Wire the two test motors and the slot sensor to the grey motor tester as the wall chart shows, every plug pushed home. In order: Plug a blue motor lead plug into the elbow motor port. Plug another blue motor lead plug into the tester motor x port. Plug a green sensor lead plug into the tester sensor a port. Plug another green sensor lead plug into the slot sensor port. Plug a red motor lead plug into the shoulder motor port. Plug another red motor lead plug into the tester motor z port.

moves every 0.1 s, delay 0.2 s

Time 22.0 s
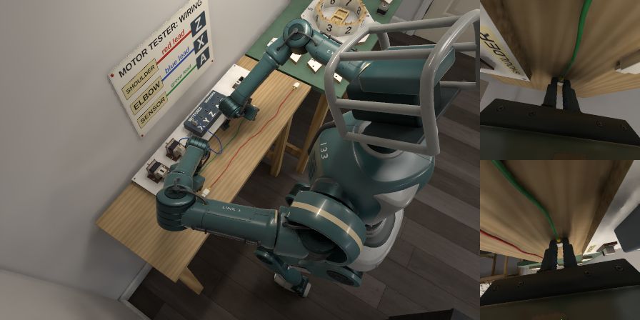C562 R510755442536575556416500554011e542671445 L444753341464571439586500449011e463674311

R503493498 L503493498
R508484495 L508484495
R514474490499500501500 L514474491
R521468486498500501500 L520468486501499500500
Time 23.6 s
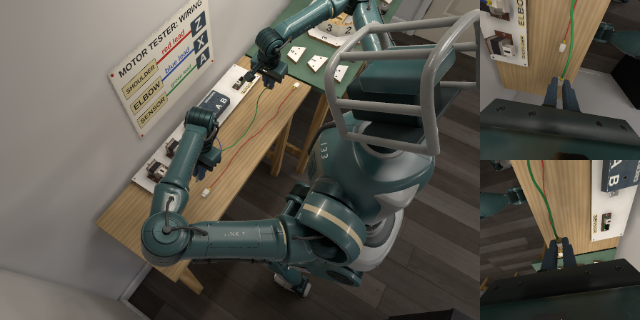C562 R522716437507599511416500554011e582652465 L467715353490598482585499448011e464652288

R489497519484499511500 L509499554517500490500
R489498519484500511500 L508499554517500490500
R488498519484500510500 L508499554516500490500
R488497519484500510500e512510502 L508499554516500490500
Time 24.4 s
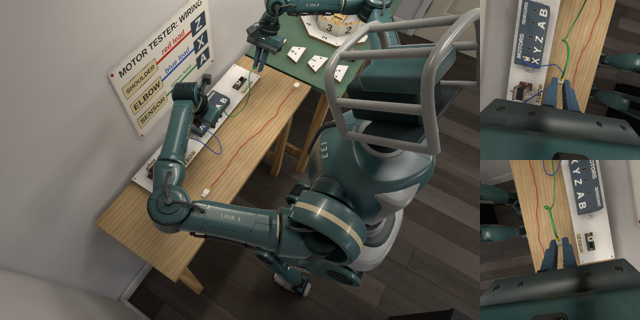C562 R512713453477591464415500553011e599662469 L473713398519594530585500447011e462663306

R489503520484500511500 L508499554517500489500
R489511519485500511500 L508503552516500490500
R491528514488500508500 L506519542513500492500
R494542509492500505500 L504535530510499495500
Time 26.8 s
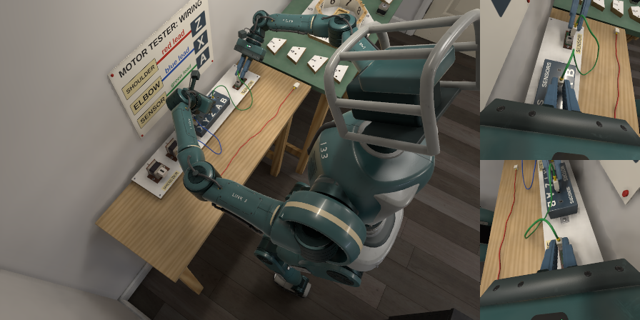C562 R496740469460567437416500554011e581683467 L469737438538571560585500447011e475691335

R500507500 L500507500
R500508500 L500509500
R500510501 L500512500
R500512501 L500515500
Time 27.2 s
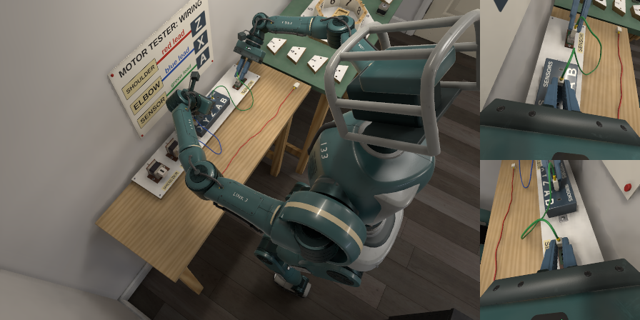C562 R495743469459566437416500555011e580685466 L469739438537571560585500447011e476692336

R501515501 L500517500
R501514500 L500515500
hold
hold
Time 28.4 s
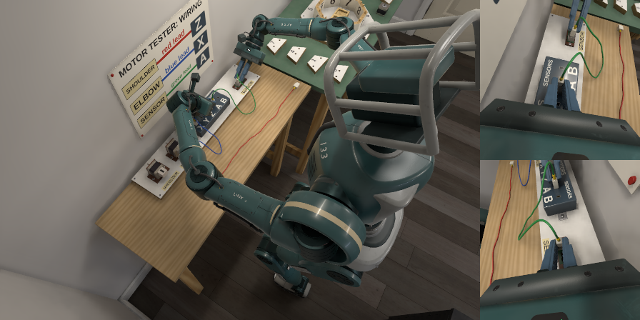C562 R495745469459567438416500555011e579686466 L469740438537571560585500447011e476693336

hold
L500501499
R500499501
R502494505 L498496496
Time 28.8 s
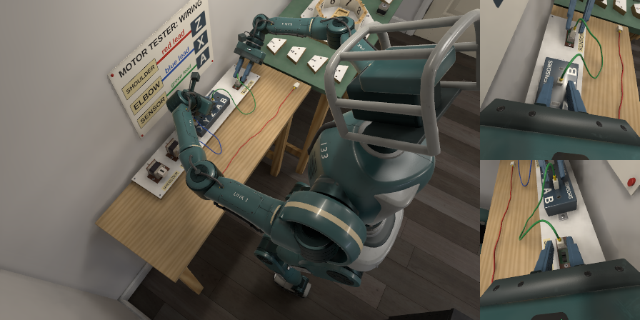C562 R496744469459567438416500555026e580685466 L469740438537571560585500447026e476692336

R506488510 L495489492
R510480514501500499500 L491482487
R513474515502500498503 L491477484499500501500
R515468512506500496500 L492473481496500503500
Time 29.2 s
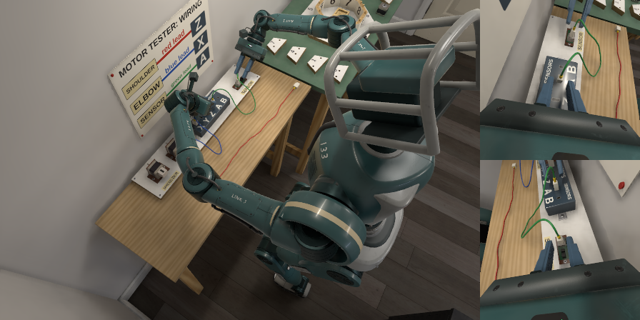C562 R497740472459567438416500555026e580684466 L468737436537571560585500447026e474691334

R516463507510500493500e520470506 L495471479493500505504
R517461502513500491500e521466505 L497469477490501507500e489467487
R518463499515500490503 L499468474487501509506
R521472498515500489500 L501472471486501509500
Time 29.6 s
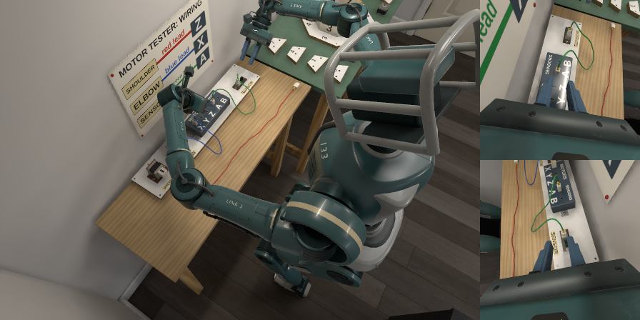C562 R504726476464576446417500555029e586675469 L465725428533577554585501447030e469684327

R524480497515501489500 L502480467485501510500
R526487496515501489500 L501487463485501510500
R527490496516500489500 L501492460485501510500
R528494496516500489500 L502496458486501510500
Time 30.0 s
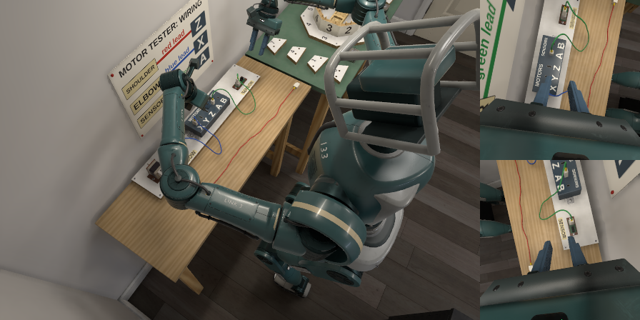C562 R513715475477591465417500556032e595664469 L466714415522590537584501446033e466670321

R529497496515500489500 L502499456486501510500
R530499495515501488500 L502500455485501509500
R530500495515501488500 L502501454485501509500
R530502496515500489500 L502501454485501510500
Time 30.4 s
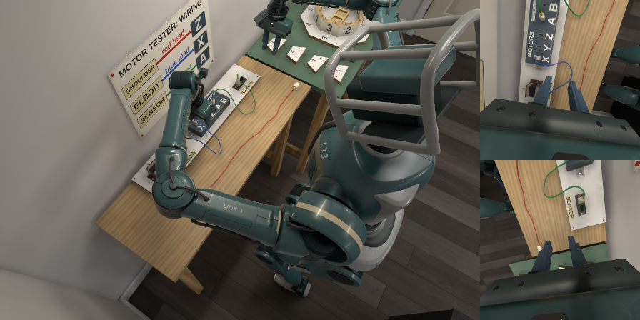C562 R525713474492599488417500556032e603660469 L467712396509598517583502445033e464661313

R529503496515500489500e509495498 L502501455485500510500
R527505496516501489500 L502503458485500510500
R525507496516501489500 L502507461486501510500e502488493
R523510497515500488500 L501511465486501509500
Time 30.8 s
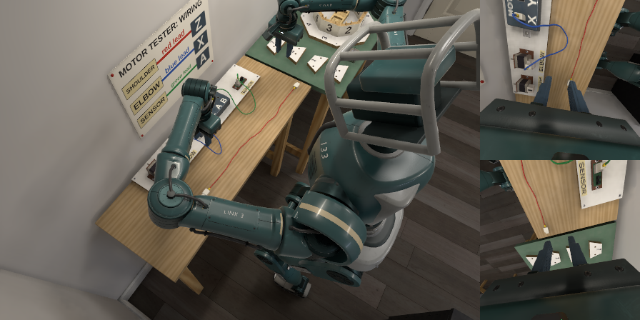C562 R538713472508599511418501557032e608659468 L468713377495600495583502444033e463655306

R521513498515500488500 L501514469485501509500
R518518499515501489500 L500519474485501510500
R516522500515501489500 L500522479486501510500
R513526500515500489500 L500527483486500509500
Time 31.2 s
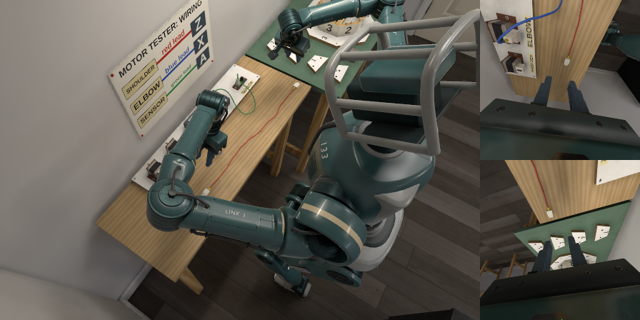C562 R548718471524591533418500557032e608658468 L469718363481595474582501443033e464652304

R509529500515500489500 L499530486486500509500
R507529501514500490500 L499528489487501509500
R506525501513500491500e470507500 L499523491489501508500
R505518500510500494500e476505499 L500517494492501505500
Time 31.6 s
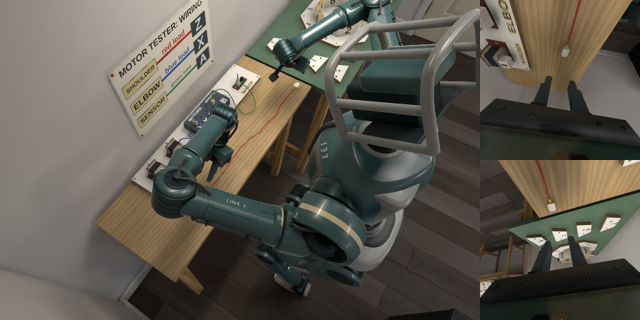C562 R553730471538577552419500558032e599661469 L468730355468584455582500442033e465655312

R503512500506500496500 L500511496495500503500
L500505498498500502500
R500502500 L500502499
hold
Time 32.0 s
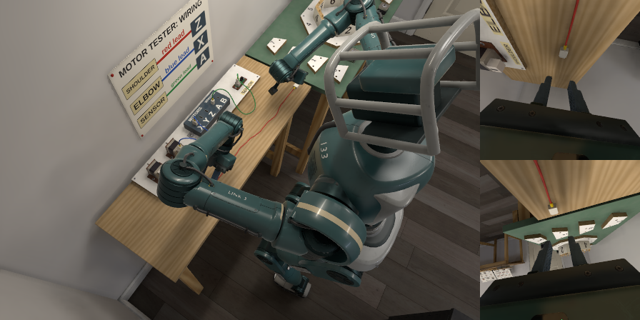C562 R555737471544566561419500558032e589663469 L468736353462576447581500442033e466660320

hold
R500506500500501500500 L500505501
R501513500 L500512502500499500497
R500520500 L500520502
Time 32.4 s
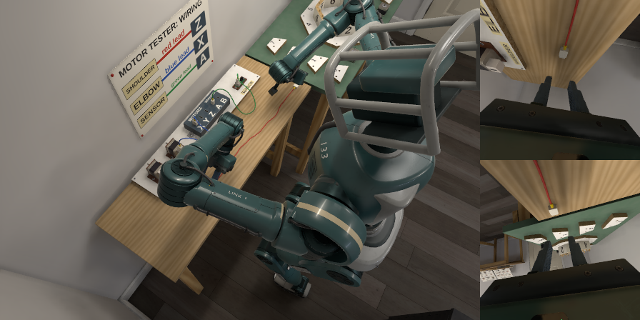C562 R555737471544566561419500558032e588664469 L468736353461576447581500441033e466660320

R500524499 L500523502500498499500
R500522499 L499521502
R500519500 L499518502
R500516500 L500515501
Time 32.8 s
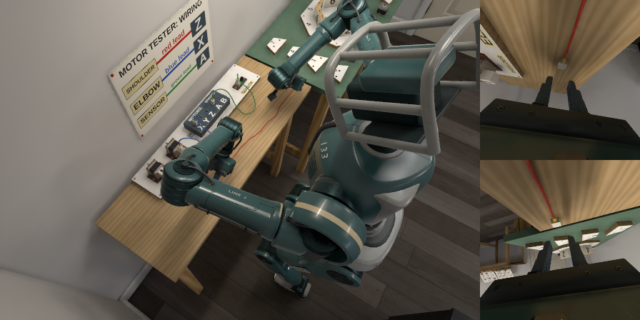C562 R555746471544566561419500559032e585667468 L468745354463576446582500443030e466665322

R500514500500500500500 L500514500
R500512500 L500513500
R500511500 L501511500
R500507500
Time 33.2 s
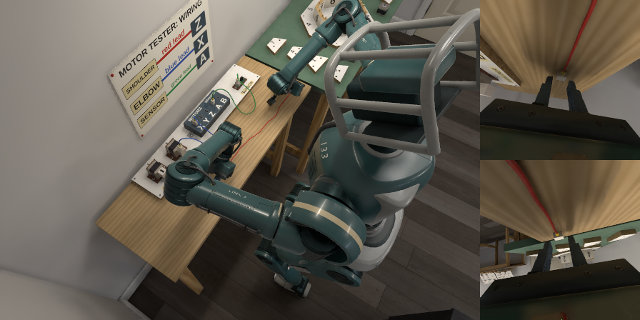C562 R555752471545565561419500559032e583671468 L468751354463576446582500443030e467670324

R500502500
L500500500
R500500500500500500468 L500500500500500500471
hold
R500500500
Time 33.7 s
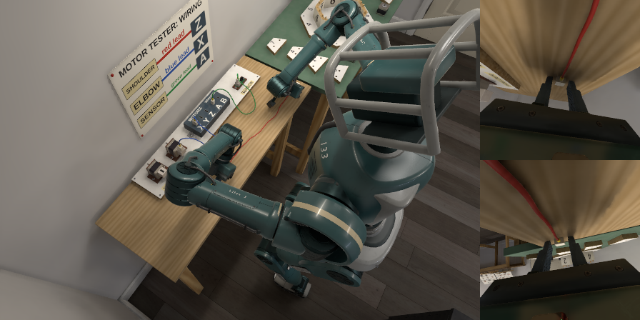C562 R555755471544566561419500559032e582673468 L468753354463576446582500443030e467671325

hold
hold
hold
R499492499499500501500 L500493500502500499500
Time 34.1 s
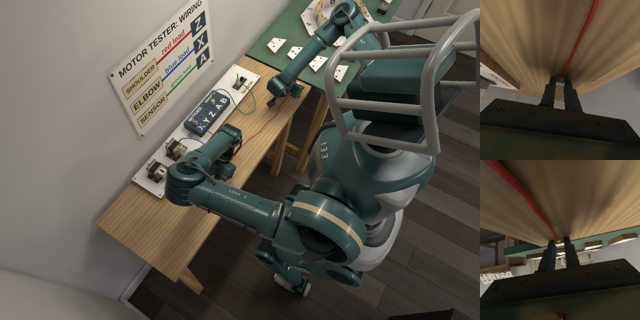C562 R555755471544566561419500559017e582673468 L468753354463576446582500443017e467671325

R498483499497500503500 L499484501504500497500
R496472497494500505500 L499472501507500495500
R495463496491500506500 L499463501509499494500
R494455496489500507500 L498456502511499493500
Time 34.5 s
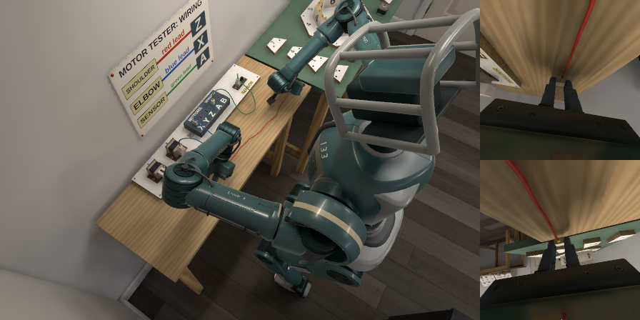C562 R554750471542569559419500559017e584671468 L468749354465579449582500443017e466669322

R493452495489500507500 L498453502511500492500
R490452493488499508500e526480498 L496456502513500491500e498476463
R486455491486499509500 L494463502514499490500
R479463488485499510500 L491472502515499490500
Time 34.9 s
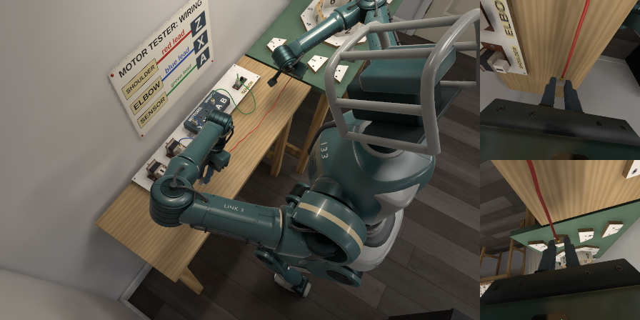C562 R551731468534581547419500558017e597663469 L467730355474590464582501443017e463658309

R473472485485500510500 L489479503515500490500
R468482483485500510500 L488485503514500489500
R465490481485499510500 L487489503514499489500
R462496480485499511500 L487492502515499489500
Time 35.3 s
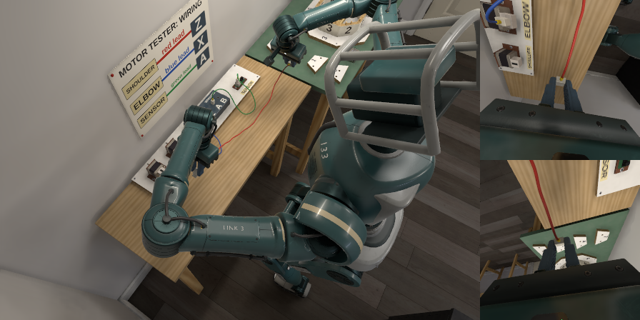C562 R541716463521594528418501558017e602657468 L463718356489598485583501444017e463654292

R461498479485499511500 L487493502515499490500
R460499478485499511500e483499499 L486494502515500490500
R460499478485500511500 L486495503515500490500
R460499478485500511500 L486497503515499489500
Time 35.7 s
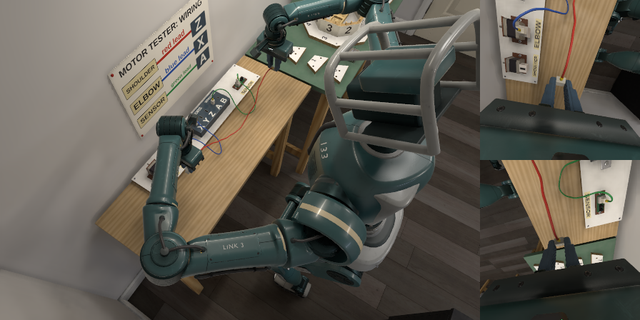C562 R525714454506600506417502556017e596656468 L458715357504600507584501445017e464658280

R460499478484499511500 L485497503515499489500
R460498479484499511500 L485497502515500490500
R460498479485499511500 L485497502515500490500e503509488
R461498478485499511500 L485498502515499490500
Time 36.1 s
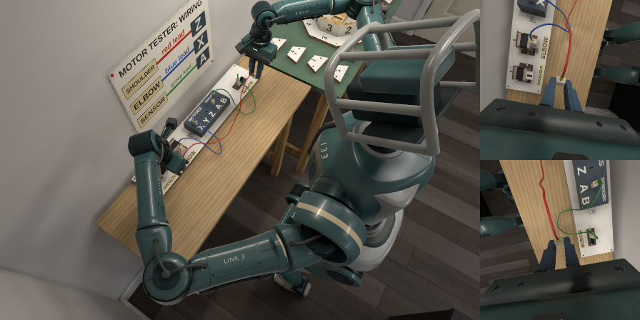C562 R508713444491598483417502555017e588658468 L451713358519594529584500445017e465663272

R461498478485500511500 L485499502516499490500
R461498479485500511500 L485501502516499489500
R461500479485499511500 L485505502515500489500
R464511481486499510500e480518495 L485516501513500491500
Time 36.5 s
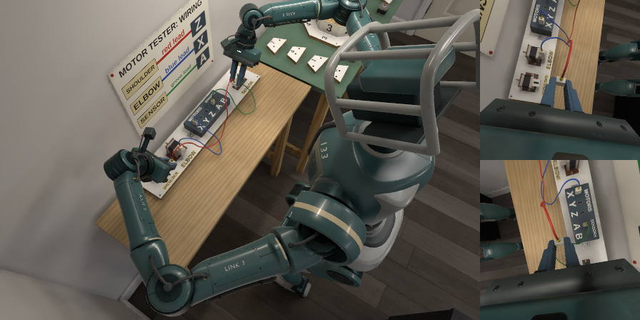C562 R491712435476589462416501555017e580662467 L445712358531581550584501446017e466668267

R469523484488500509500 L488527501512499492500
R482532491493500506500 L493533501507499495500
R494535497497500502500 L498533501
R500529500 L501528501e499507505
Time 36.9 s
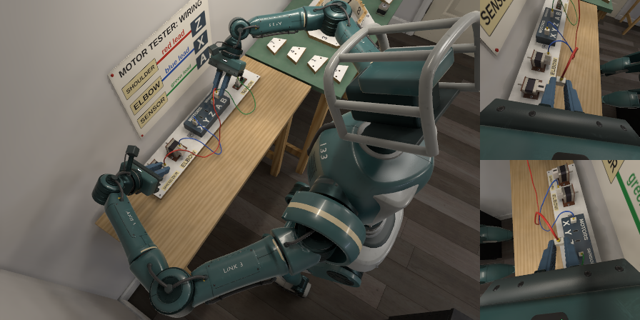C562 R478717427467578447416500554017e571670465 L440719359540567563584500446017e466677267

R500521500 L501521500500500500500
R500515500 L500514499
R501513500 L500511499
L500506500
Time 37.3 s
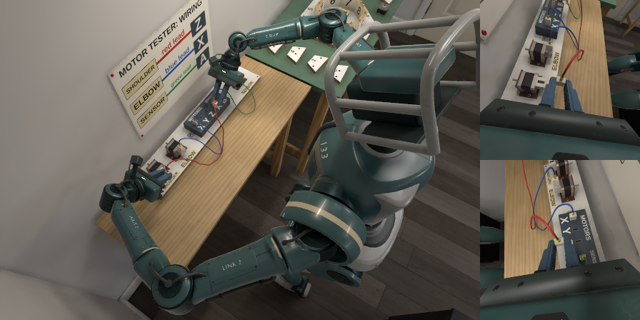C562 R476730427465576445416500554017e570677464 L439732359541565564585500447017e466681269

R500502500
hold
hold
R494501503 L496500504
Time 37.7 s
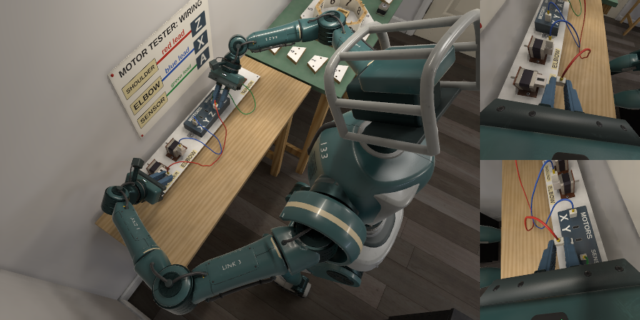C562 R476732427465576445416500554017e570678464 L439734359541565564585500447017e466683269

R486502506499500501500 L492499508
R478505510499501501500 L487499512
R476508511499501501500 L485499514499500501500
R483511507 L487499512
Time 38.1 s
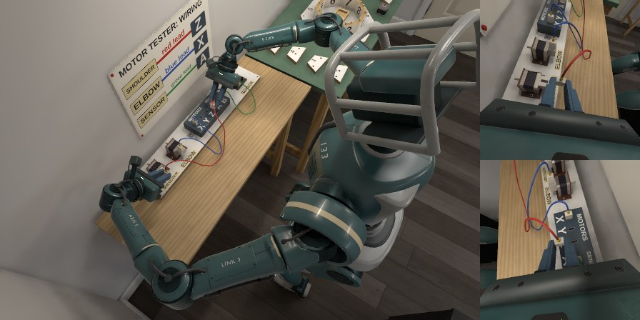C562 R473733428465575444416500554017e567679462 L437734361541565564584500447017e465683272

R493514503 L490500508
R499511501 L495502504500499500500
R500508501 L499505502
R500506500 L500507500
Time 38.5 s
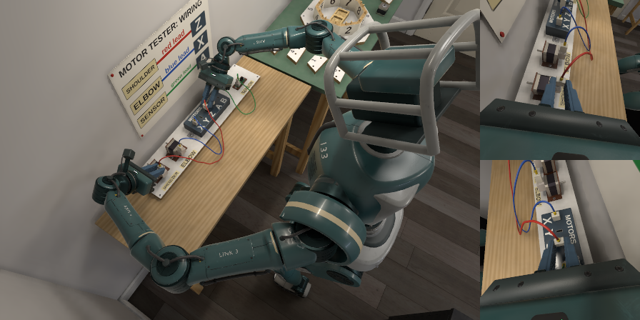C562 R467738431464574444416500554017e561683459 L431733365540566564585500447017e463684280

R500507500 L500507500
R500508500 L500508500
R500510500 L500510500
R500514500 L500513500
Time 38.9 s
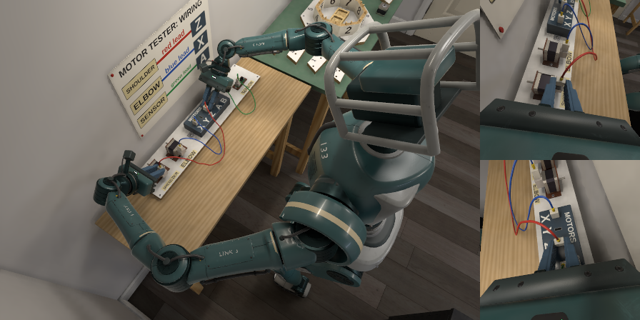C562 R467740431463574444416500554017e560684458 L431736365540566564585500447017e463685280

R500517500500500499500 L500516501
hold
hold
hold
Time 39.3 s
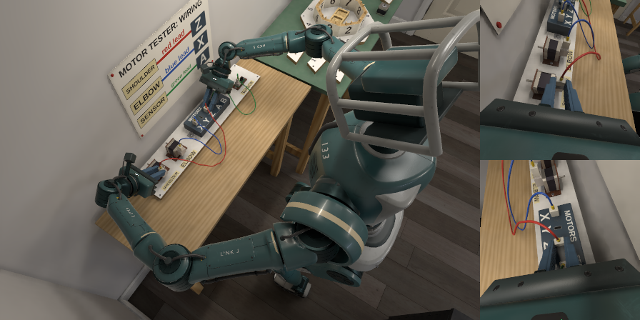C562 R467742431462573443416499554017e560686458 L431737365540565565585501447017e464686281

R500504500 L500504500
R501499500 L500499500
R501498500 L500498500
hold
hold
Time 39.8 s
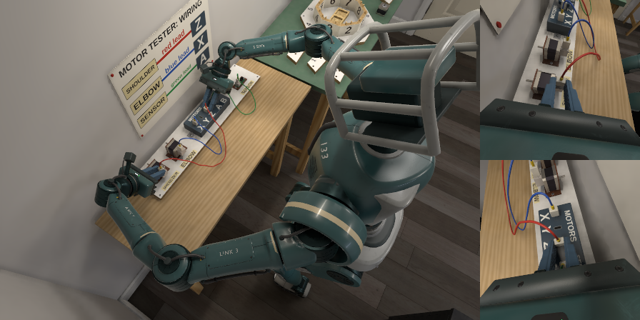C562 R467742431463574443416500554017e561686458 L431737365540565564585500447017e463686281

R501497500500500500515 L500498500500500500515
hold
hold
hold
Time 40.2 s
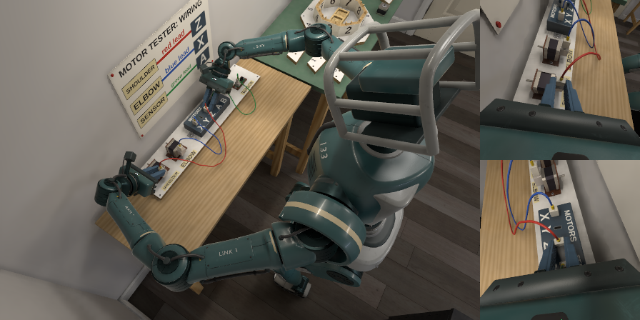C562 R467742431463574444416500554019e561686458 L431737365540566564585500447019e463686281

R501497503 L498498497
R504491507 L496492493
R507482511 L493484488
R510475513 L490478484
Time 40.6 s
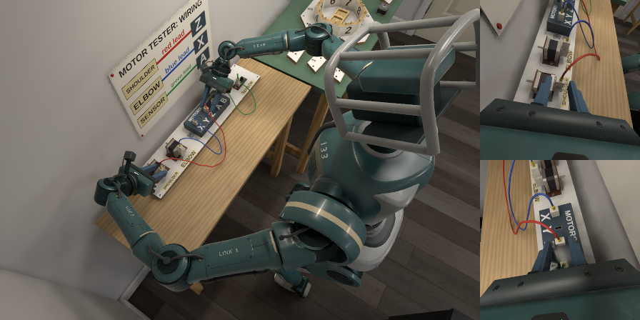C562 R467741431463574444416500554032e561685458 L431737365540566564585500447032e463685281

R512467511 L492471483
R513461505 L500464485
R515455497e516475509 L508458486e505479477
R517452491 L515455486
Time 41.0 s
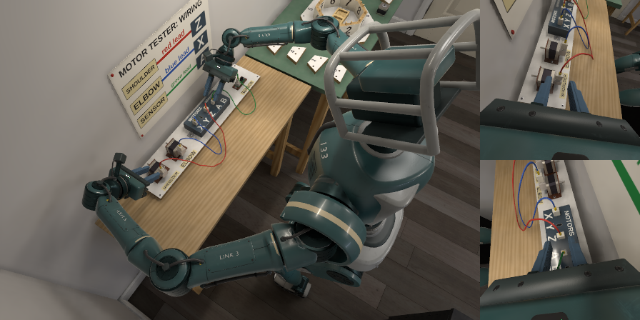C562 R471730436463574444416500555032e566680462 L428727359540566564585500447032e464681277

R523454486500500500512 L523457484500500500513
R531461480 L532465480
R535471477500499500523 L536475477500500500520
R536481476 L536482476
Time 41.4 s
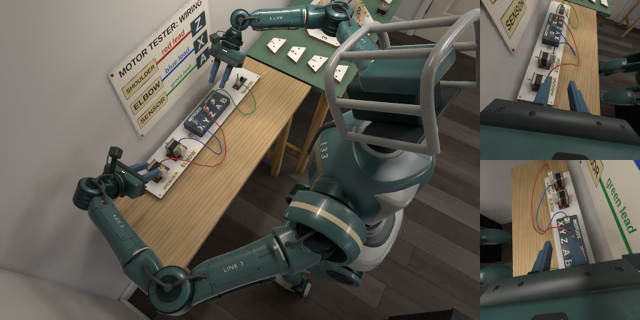C562 R479711433463574444416500555032e574670466 L434709353540566564585500447035e467673266

R531489480500500500509 L530489480500501499507
R522493486 L521493486
R512496492 L512497493
R505499496 L504499497
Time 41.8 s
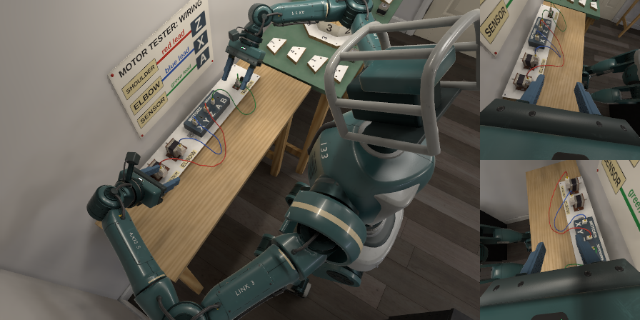C562 R493701424463574444416499555060e587666469 L449701343539566564585500447060e475671251

hold
hold
hold
hold
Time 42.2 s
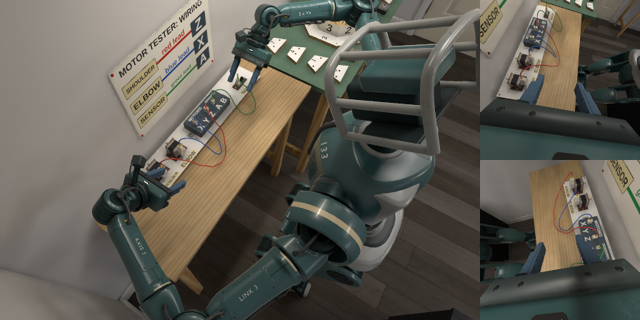C562 R497700421463574444416499555060e590666469 L452700341540566564585500447060e476671248

hold
hold
hold
hold
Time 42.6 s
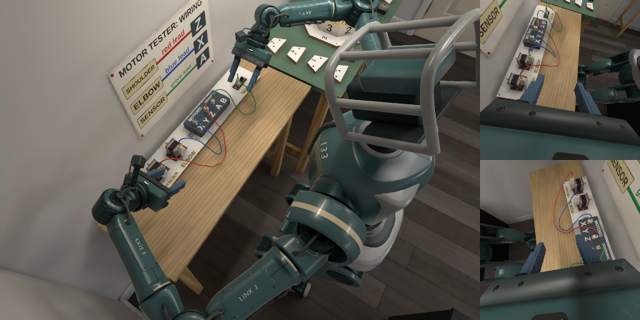C562 R497700421463574444416499554060e590666469 L452700341540565564585500447060e476671248

hold
hold
hold
hold
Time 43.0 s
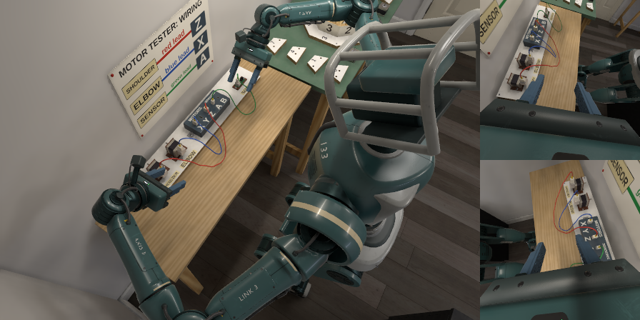C562 R497700421463574444416499554060e590666469 L452700341540565564585500447060e476671248

done
